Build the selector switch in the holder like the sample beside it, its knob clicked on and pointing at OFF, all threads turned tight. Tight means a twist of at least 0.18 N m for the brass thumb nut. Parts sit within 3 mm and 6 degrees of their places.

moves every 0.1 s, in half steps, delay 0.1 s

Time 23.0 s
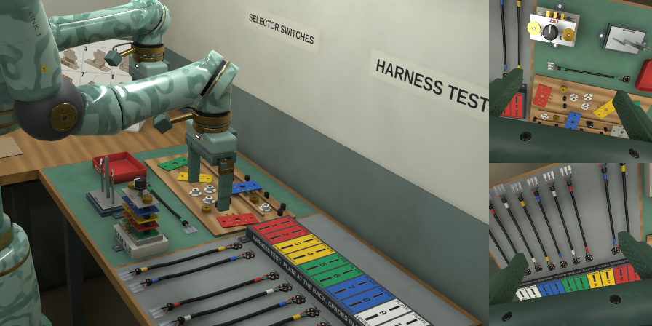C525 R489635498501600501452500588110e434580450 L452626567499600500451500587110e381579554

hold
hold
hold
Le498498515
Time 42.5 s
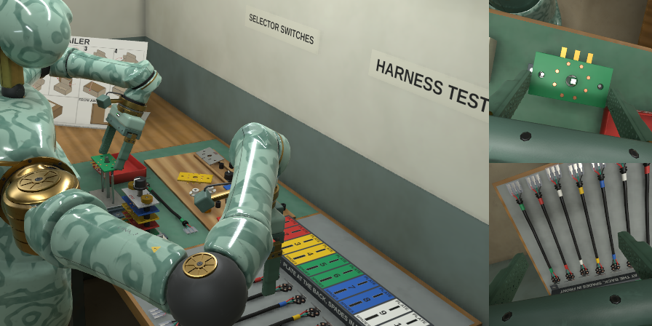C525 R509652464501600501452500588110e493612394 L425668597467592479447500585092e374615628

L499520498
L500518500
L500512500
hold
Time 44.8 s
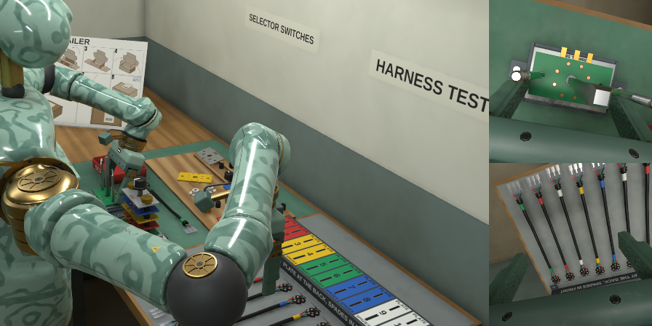C525 R509652464501600501452500588110e493612394 L425690597466592478447500585092e375624628

L499498498
hold
hold
L500498500500500500511
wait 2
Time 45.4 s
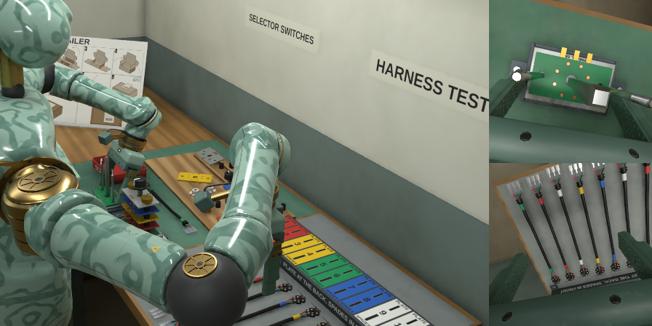C525 R509652464501600501452500588110e493612394 L425690597466592478447500585103e375624628

hold
L500496500
L498472501
L498442501
L498412501
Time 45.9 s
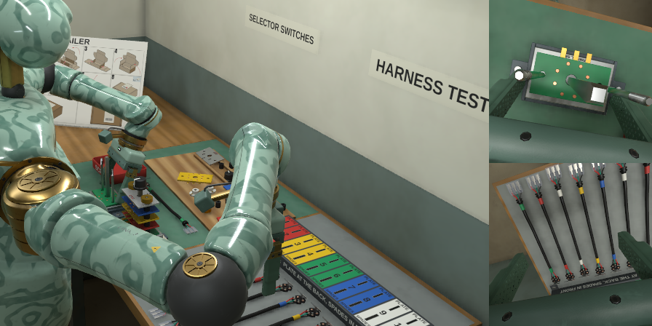C525 R509652464501600501452500588110e493612394 L425686597466592478447500585103e375622628

L500396500500502500500
L507392500501508502500
L520404502501518502500
L545448504499542503500
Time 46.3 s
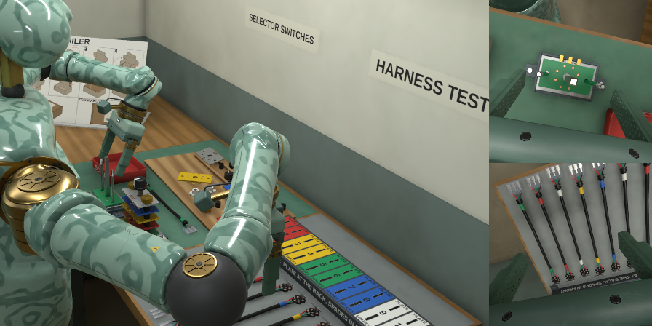C525 R508652464501600501452500588110e493612394 L426665597466592480450500587103e376612628

L565494506499564503500
L574522505499574503500e601490483
L573528506500576500500e590488478
L571528507500576500500e585498474
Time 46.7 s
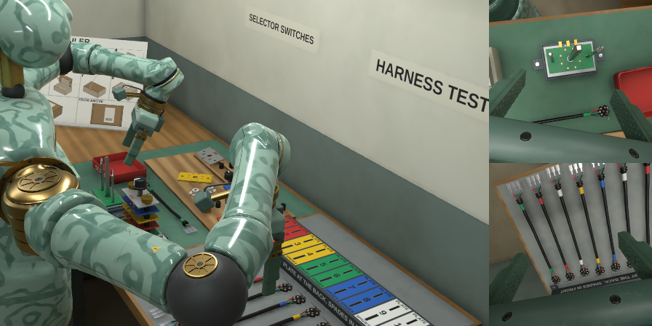C525 R509652464501600500452500588110e493612394 L439664598459591496492500600103e396609625

L574526508500576500500e574508474
L576528508500576500500e568516473
L578528507501576497500e559528474
L577530506501576497500e550534475
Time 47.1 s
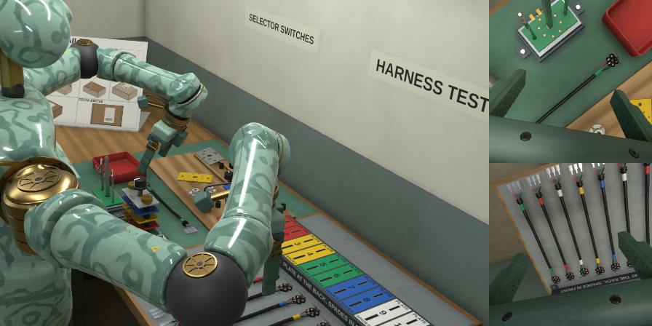C525 R509652464501600501452500588110e493612394 L454669600463591518545501589103e411612619

L579528505499576498500e546538476
L580528503500576500500e539550475
L580528503502578499500
L579528502501578497500
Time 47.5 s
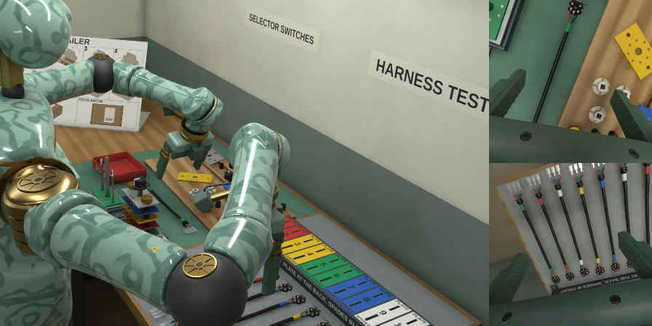C525 R509652464501600501452500588110e493612394 L471675601477591534584501554103e419622614

L579528502501576497500
L583528500499576498500
L583528500500574500500
L575526499502558499500
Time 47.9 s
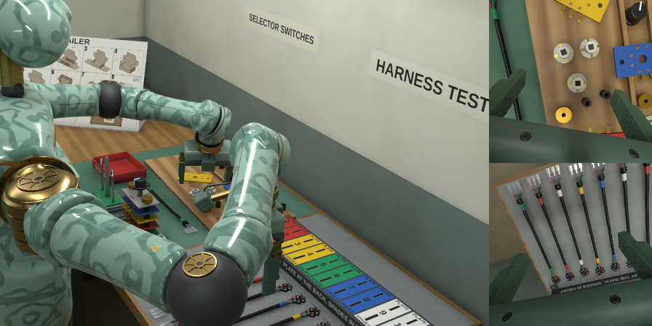C525 R509652464501600501452500588110e493612394 L487681601498592540600502502103e423637608

L565524499502540496500
L539514499501522497500
L514506500
hold
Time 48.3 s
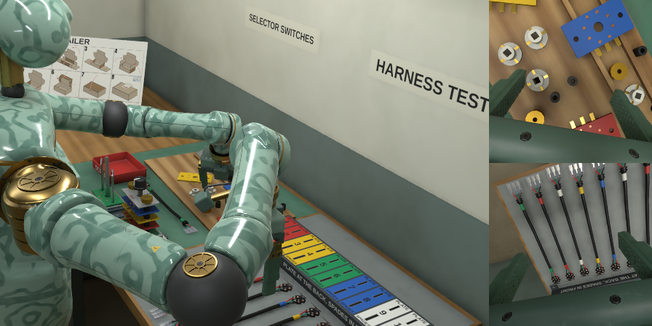C525 R509652463501600501452500588110e493612394 L498685601508591540597502477103e426642603

hold
hold
hold
L501510502500500500460
L502522503499500498460
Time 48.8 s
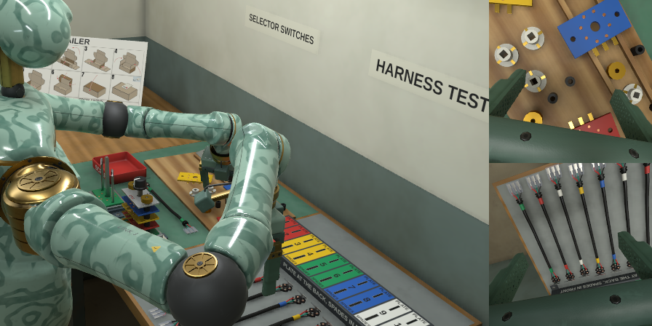C525 R509652464501600501452500588110e493612394 L498685602509591540597501477101e426642603

L503530505499500498460
L503528508500500500464
L502524506500500500500
L500522504
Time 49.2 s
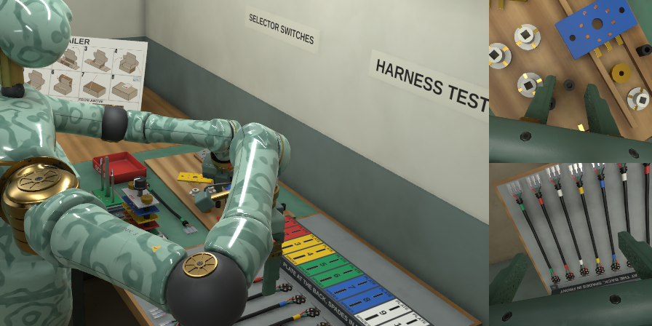C525 R509652464501600501452500588110e493612394 L499690603509591540597501477028e425644602

L499514503
hold
hold
hold
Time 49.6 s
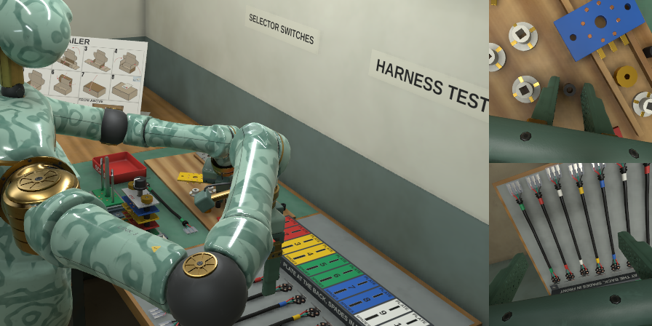C525 R509652464501600501452500588110e493612394 L499693603509591539597500477028e425646602

L500498500500500500482
hold
hold
hold
L497486499500500500496
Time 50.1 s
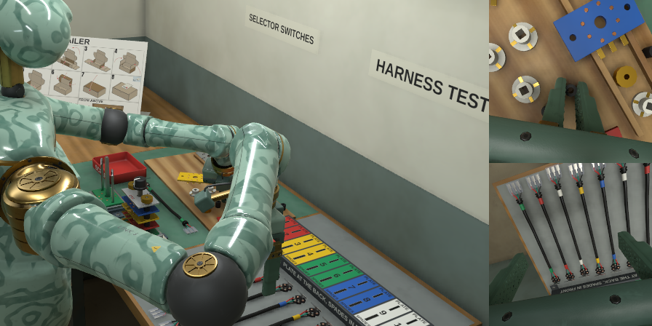C525 R509652464501600501452500588110e493612394 L499693603509591539597501477013e425646602

L494462499500498500504
L476444496502490499500
L447438491500478500500
L422442486500468500500
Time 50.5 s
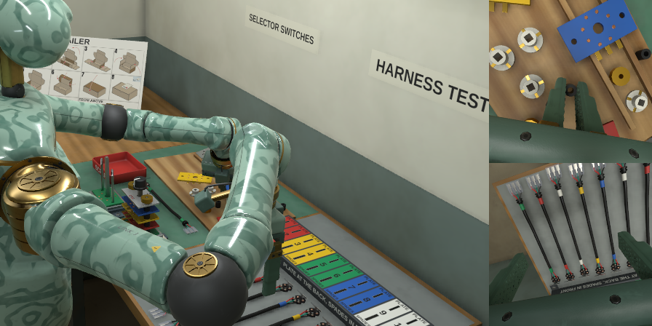C525 R509652463500600501452500588110e493612394 L496685603508591540598500482013e423641606

L409448484498460501500
L406454482499456503500
L403454481499454503500
L401454482499454503500
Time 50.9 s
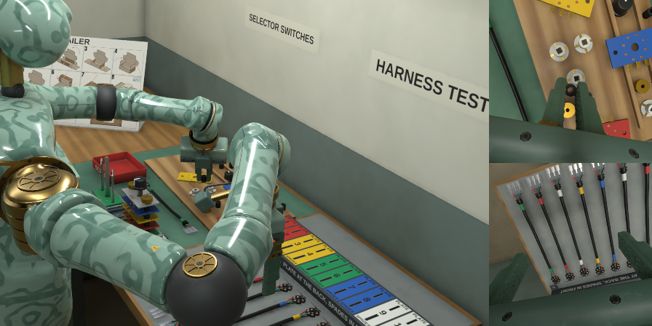C525 R509652464500600501452500588110e493612394 L478674599497591541600499509013e417627615

L399454483499456503500e465400527
L401454482499456503500
L403454481498454504500
L402456480497454502500
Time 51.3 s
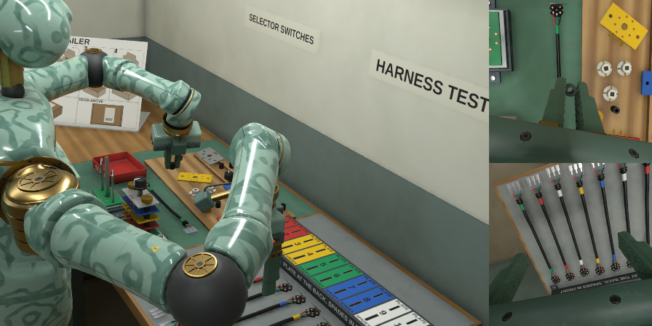C525 R509652464500600501452500588110e493612394 L458665595485591538592498539013e409608619

L399462479498454501500
L396472478499456503500
L398482477499460503500
L414496481499468503500
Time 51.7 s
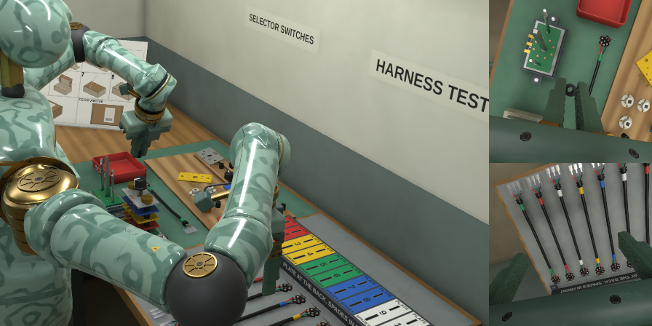C525 R509652464500600501452500588110e493612394 L438658591474592531576499565013e397597622

L442510487498482501500e469508510
L471516492
L489510498500498500500
hold
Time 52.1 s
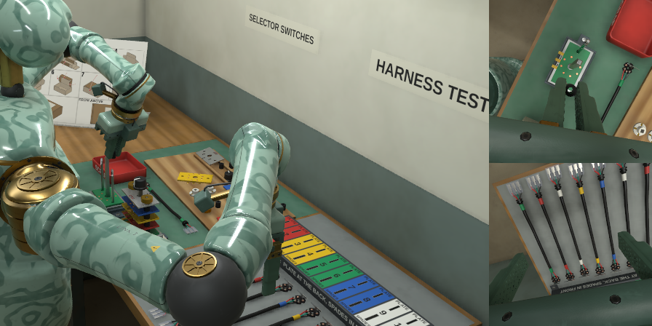C525 R509652464501600501452500588110e493612394 L428660588471592527568500573013e393598623

hold
hold
L500514500
L499528498
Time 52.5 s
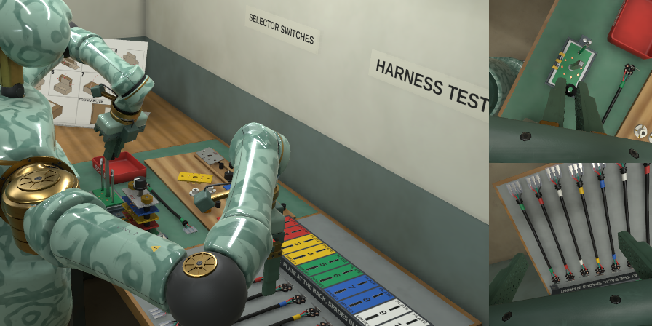C525 R509652464501600501452500588110e493612394 L428661589471592527568499574013e393599624

L499534498499500503500
L499532498
L499534498
L499538498
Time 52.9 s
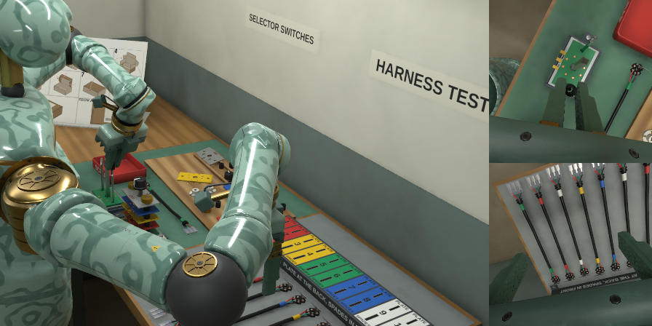C525 R509652464501600501452500588110e493612394 L428668588470591527568501574013e395604624

L500548500
L500558500
L500564500499500498500
L500562500
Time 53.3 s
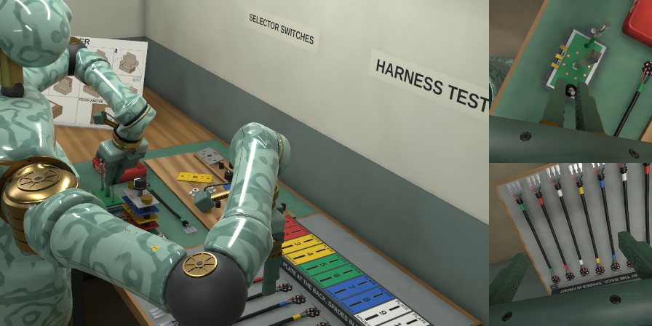C525 R509652464501600501452500588110e493612394 L428680588469591527568501574013e397612625

L499554498
L499544498
L499526498
hold
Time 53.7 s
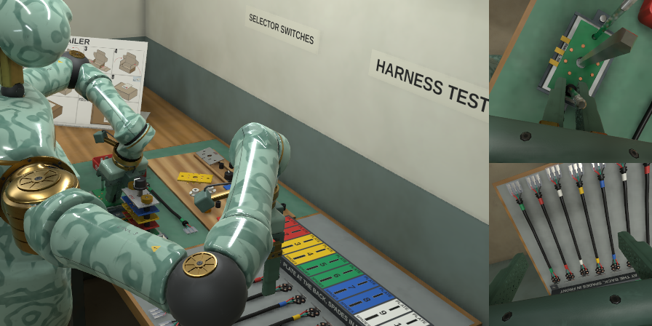C525 R509652464501600501452500588110e493612394 L428689588470591527568500574013e397619625

hold
L498500501500500500515
hold
hold
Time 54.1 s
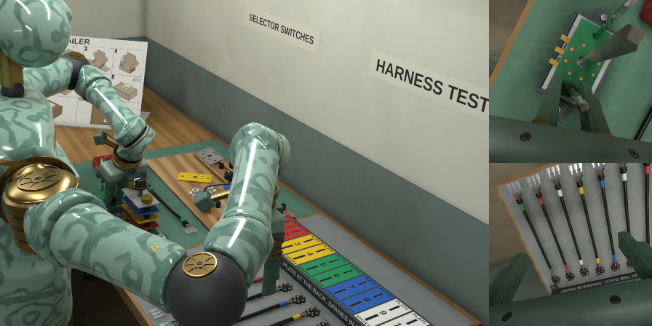C525 R509652464501600501452500588110e493612394 L428689589470591527568500574028e397619625

hold
L499494498
L499474498
L500448500
L498422501e489450502
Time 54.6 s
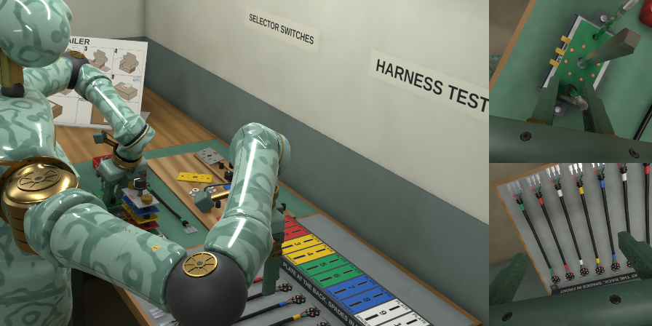C525 R509652464501600501452500588110e493612394 L428686588470591527568500574028e397615625

L498406501
L501398502
L511404502
L543444504
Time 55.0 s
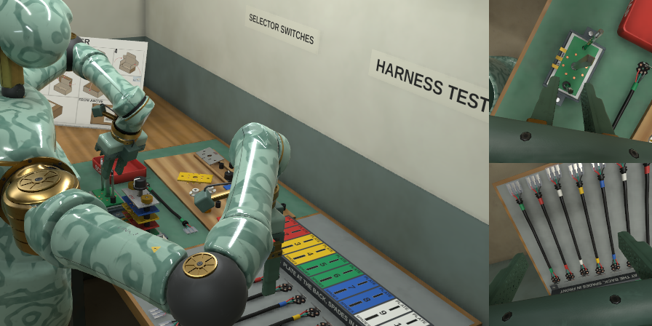C525 R509652464501600501452500588110e493612394 L428666589471592527568500574028e394601624

L576488508
L594520509
L598534509e571536478
L598538509e569546478
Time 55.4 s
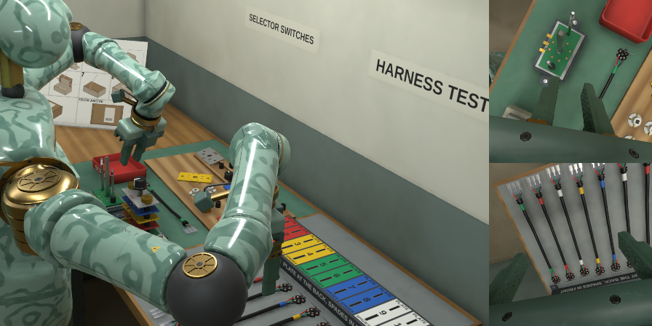C525 R509652464501600501452500588110e493612394 L443664590469591527567501574028e407603620

L596538510
L598538509501502497500
L598538509
L598540509501502497500
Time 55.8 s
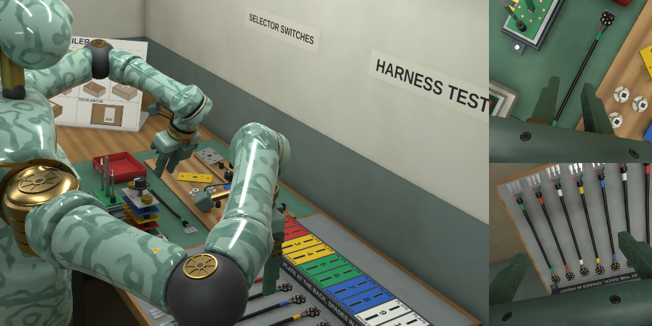C525 R509652464501600501452500588110e493613394 L464672592469591527568501574028e421611613

L598540509
L598540509501502497500
L595538508
L580532506
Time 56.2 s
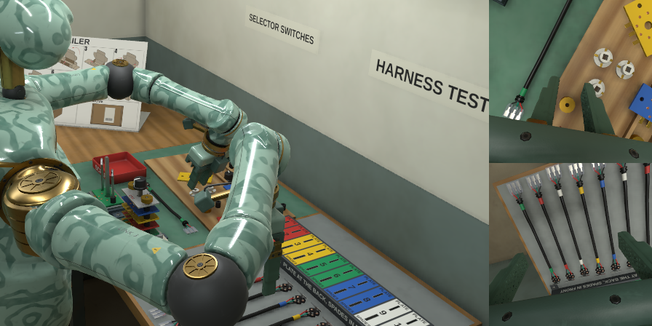C525 R509652464501600501452500588110e493613394 L484680594469591527568501573028e434620600

L560524505
L531514504
L511506502
hold
